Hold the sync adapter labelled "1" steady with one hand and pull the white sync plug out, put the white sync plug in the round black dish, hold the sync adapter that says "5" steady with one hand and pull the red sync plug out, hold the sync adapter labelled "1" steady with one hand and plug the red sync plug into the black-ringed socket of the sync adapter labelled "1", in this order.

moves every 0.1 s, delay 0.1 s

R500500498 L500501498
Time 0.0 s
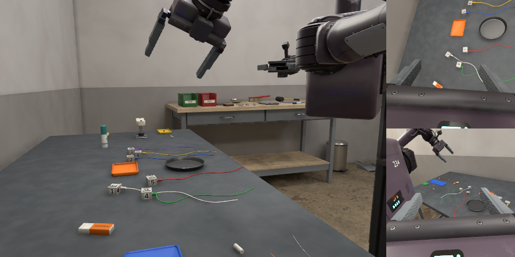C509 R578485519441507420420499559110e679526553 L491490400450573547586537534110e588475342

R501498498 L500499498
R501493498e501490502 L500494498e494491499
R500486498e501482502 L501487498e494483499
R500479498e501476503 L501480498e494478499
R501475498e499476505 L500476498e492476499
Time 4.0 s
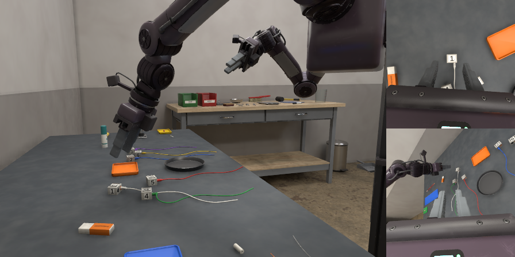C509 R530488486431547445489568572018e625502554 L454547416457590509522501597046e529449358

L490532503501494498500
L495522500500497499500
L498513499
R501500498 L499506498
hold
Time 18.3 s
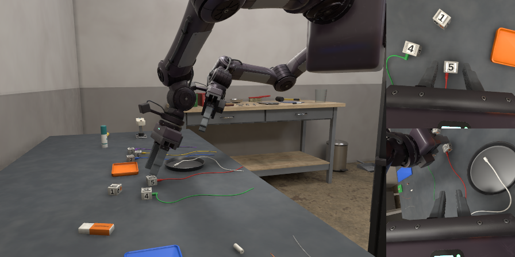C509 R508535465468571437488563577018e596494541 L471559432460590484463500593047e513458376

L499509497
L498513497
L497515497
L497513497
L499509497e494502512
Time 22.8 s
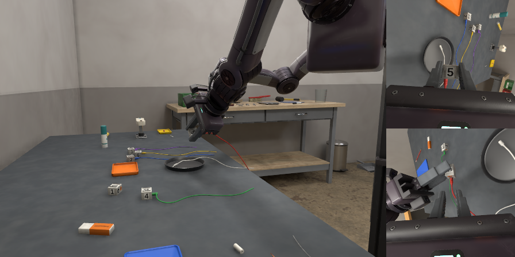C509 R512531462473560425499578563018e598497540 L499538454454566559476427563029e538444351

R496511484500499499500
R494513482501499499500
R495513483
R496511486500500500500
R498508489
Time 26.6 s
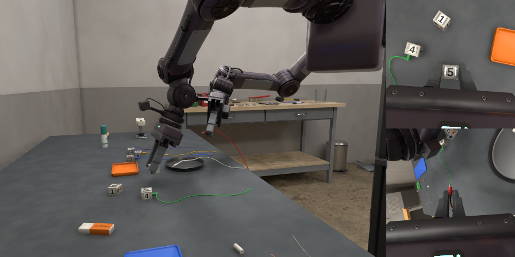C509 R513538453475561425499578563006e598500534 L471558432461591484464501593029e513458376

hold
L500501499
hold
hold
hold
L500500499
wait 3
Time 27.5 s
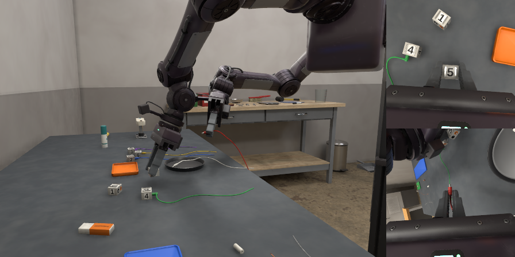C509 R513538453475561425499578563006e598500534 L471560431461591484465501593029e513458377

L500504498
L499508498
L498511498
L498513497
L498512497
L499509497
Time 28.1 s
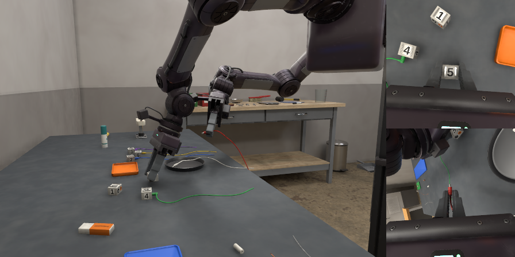C509 R513538453475561425499578563006e598500534 L470564431461591484464501593029e513460378

hold
hold
L500501499
hold
L500501499500500500517
hold
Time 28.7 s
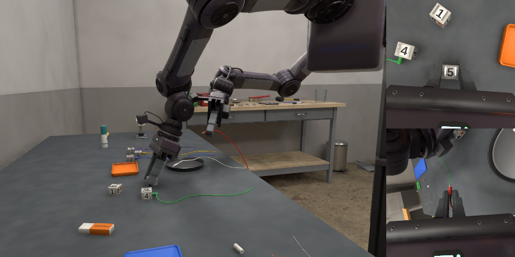C509 R513538453475561425499578563006e598500534 L470566431460590484464501593029e512461378

hold
hold
L500501498
hold
L501499498
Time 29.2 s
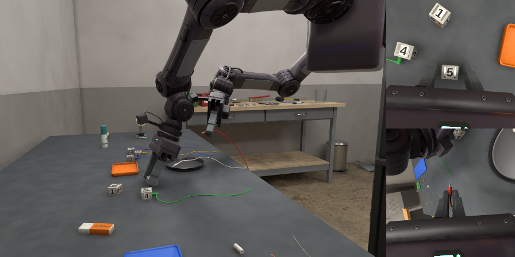C509 R513538453475561425499578563006e598500534 L470567431461591484465501593046e512461378

L501495499
L501488499
L501478497500503501500
L496472493500507502500
L483480484501516502500
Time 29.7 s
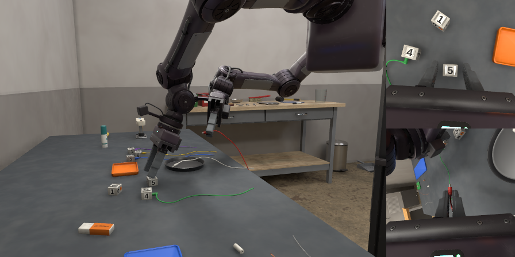C509 R513538453475561424499578563006e598500534 L469557430458590486469500595046e515457374

L471493476501523503500
L466500473500525504500
L468502475500524504500
L474504480500519504500
L481508486500513503500
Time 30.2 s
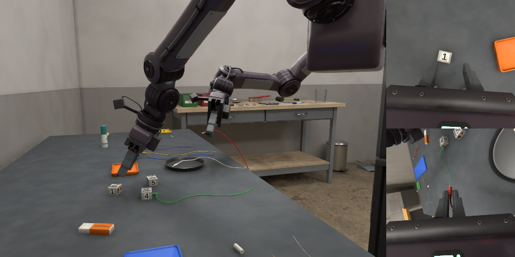C509 R513538453475561425499578563006e598500534 L455556419452587504508500600046e524452362

L489510493501507501500
L496509497
L499506498
hold
hold
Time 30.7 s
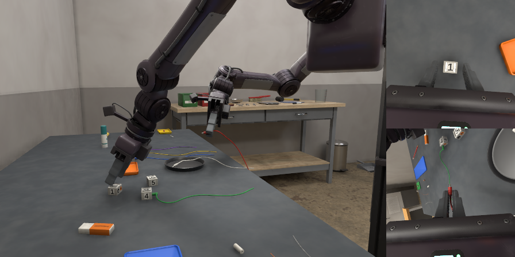C509 R513538453475561425499578563006e598500534 L450559417451587509517500599046e524452362

L501500499
L501501499
L499504498
L498509498
L498513499
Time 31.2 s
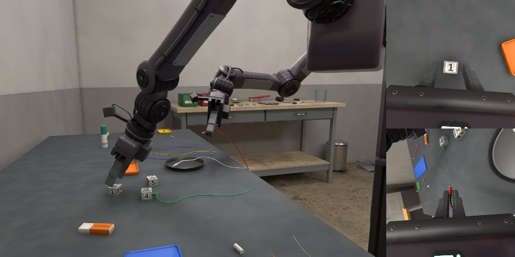C509 R513538453475561425499578563006e598500534 L450561417451587509516500599046e523453363

L497515498
L498512498
L499508499
L500505498
hold
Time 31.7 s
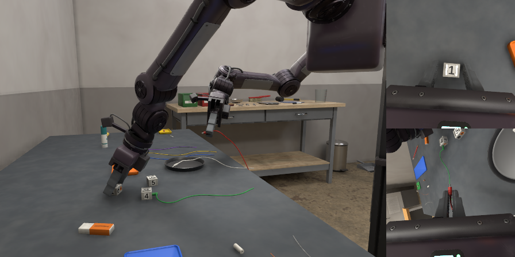C509 R513538453475561425499578563006e598500534 L449566417451587509517500599046e521455365

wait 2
L500500499500500500460
L500500499500500500460
L500500499500500500460
hold
L501501498500500501460
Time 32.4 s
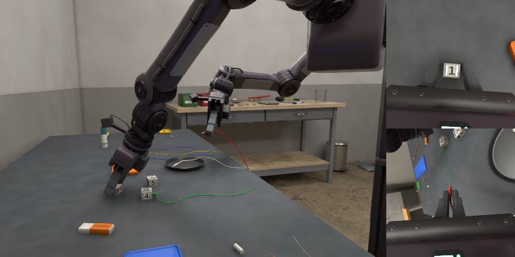C509 R513538453475561425499578563006e598500534 L449566417451587508517500599030e521455365

L501501498500500500470
hold
hold
L501497498
L503491498
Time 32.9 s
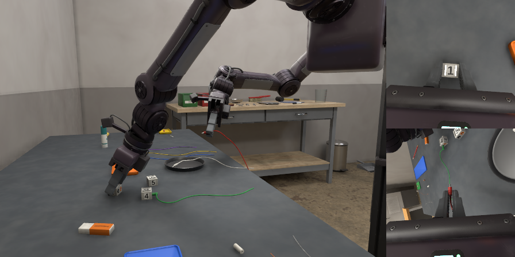C509 R513538453475561425499578563006e598500534 L449566416451587508517500599030e521455365

L507480498501500500500
L513467500502499500500
L522463507506497499500
L534469518513493498500
L542478527520490497500
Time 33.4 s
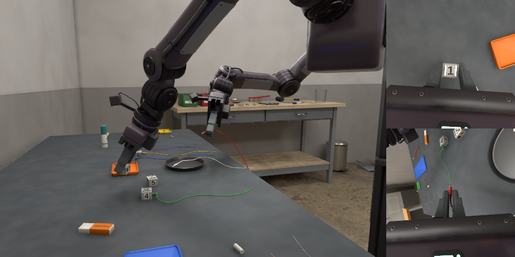C509 R513538453475561425499578563006e598500534 L459550421451586515511489599030e531448356

L545485533523489496500
L546489535524489495500e510498492
L546489535524488495500e509500494
L545488534524488496500e505501496
L544489532523489497500
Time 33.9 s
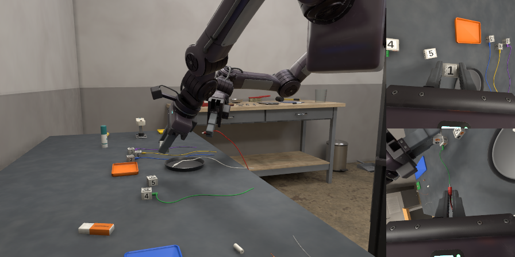C509 R513538453475561425499578563006e598500534 L481543439451579538489451587030e538445351

L540491529521491497500
L533492523517492497500
L523494516513494498500
L514497510508497499500
L508499505504498499500
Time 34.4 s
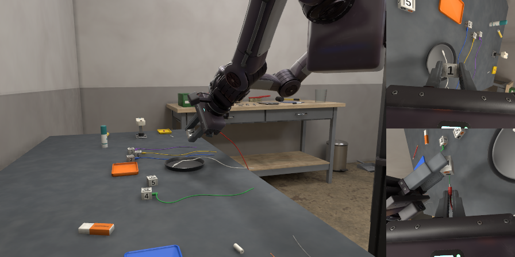C509 R513538453475561425499578563006e598500534 L499538453447566554475427564030e537446351

L504500500502499500500
hold
hold
hold
R498502498500501501500
R496502497500502502500
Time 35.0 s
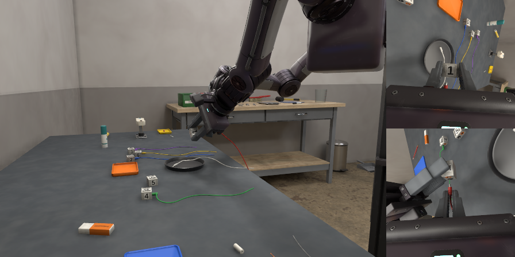C509 R513538453475561425499578563006e598500534 L500537454447565554474426562030e537446352

R496502496
R496501497
R496501498
R495502498
R494502497
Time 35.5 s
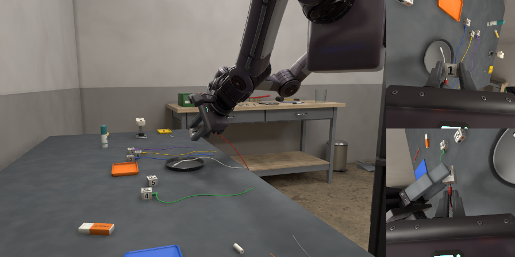C509 R510539452473560425499578563006e597500533 L499537453446565554474426562030e537446352

R493501497
R493501497
R493501497
hold
L506500501
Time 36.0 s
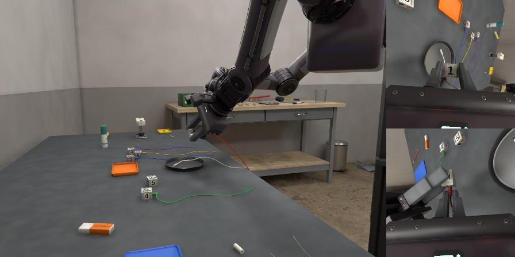C509 R508539451474560425499578563006e595499532 L499538453445565553474426563030e537446352

hold
R499499498
R502499498
R504499498
R504499498
R503499498
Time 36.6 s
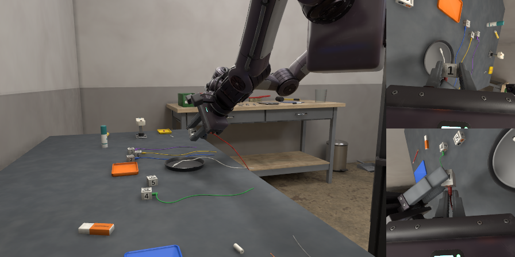C509 R509539452473560425499578563006e596499532 L500537454446565554474426563030e537446352

hold
R502500498
hold
hold
R501500498500500500512
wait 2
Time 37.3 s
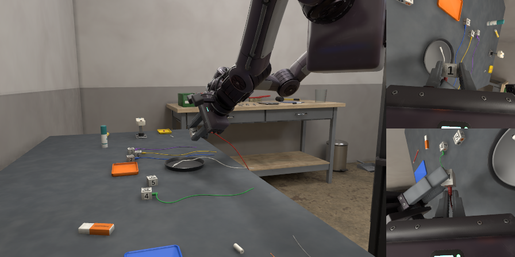C509 R509539452473560425499578563011e596500533 L500537454447565554474426562030e537446352

R501500498
R501500499
R502498503
R504494508
R507487516
R510481523 L500501498
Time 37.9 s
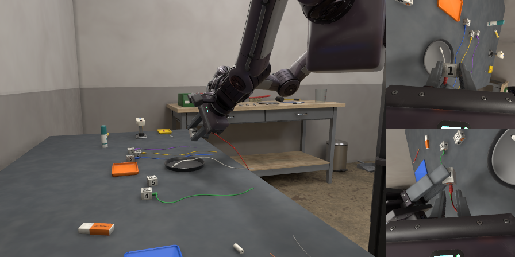C509 R510536455473560425499578563018e598499536 L500537454447565554474426562030e537446352

R511477527 L496502494498501500500
R512477528 L490503490494503501500
R511480523 L480506482489506502500
R508484518 L472509475485508502500
R505489512 L463511468481510503500
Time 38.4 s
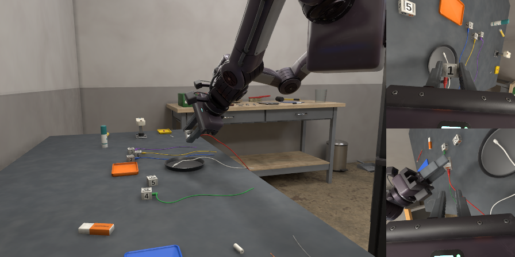C509 R516525468472560425499578563018e602497545 L495539450448569551478432570030e539445351

R503494506 L459512464478511503500
L457511463477511504500
L457511463477511504500
L458511464477511504500
L458511465478511504500
